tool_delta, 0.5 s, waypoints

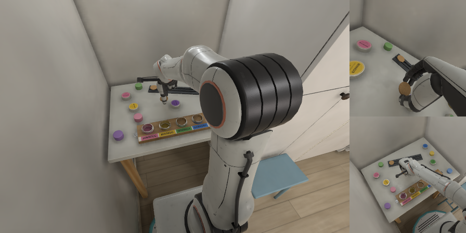R -59 556 645, 0 100 1, -7 -1 100, 40, tips 21 35 177, 34 97 178, 9 96 177, -14 60 80, -31 60 72. Camera 622, 0 74 67, 100 0 0

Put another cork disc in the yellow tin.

R499382498502500489486t501508499i499495499m500497499r500500500l501500500
